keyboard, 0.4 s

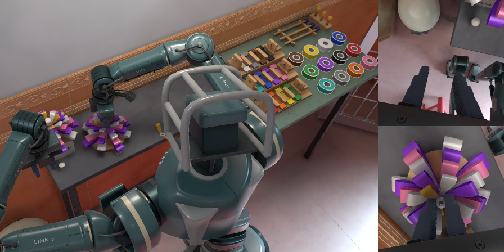R -164 1077 819, 0 100 0, 28 0 -96, 14. L -299 994 575, 0 100 1, 82 0 57, 35. Base. Camera 1943, 9 79 60, 99 -11 0

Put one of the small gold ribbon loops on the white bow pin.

R> z6
